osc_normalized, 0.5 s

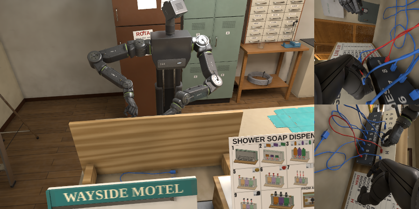R 472 -306 185, 56 -47 -69, 64 77 0, 16, tips 14 20 90, 14 60 92, 6 37 62, -8 34 55, -18 33 50. L 623 -92 193, 68 -5 -73, -3 100 -9, 0, tips 15 -30 90, 16 -47 91, 6 -37 62, -8 -34 55, -18 -33 50. Base. Camera 1642 -183 1019, -84 4 -54, 7 100 -4

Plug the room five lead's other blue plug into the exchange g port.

[-0.002, 0.000, 0.001, 0.000, 0.000, 0.000, 0.61, 0.000, 0.000, 0.000, 0.000, 0.000, 0.000, 0.000, 0.000, 0.000, 0.000, 0.000, 0.000, 0.000, 0.000, 0.000, 0.102, -0.002, -0.003, 0.000, 0.000, 0.000, 0.99, 0.005, -0.022, -0.011, 0.009, 0.022, -0.010, -0.001, 0.001, -0.020, 0.000, 0.001, -0.019, 0.004, 0.004, -0.015, 0.000, 0.000, 0.000]
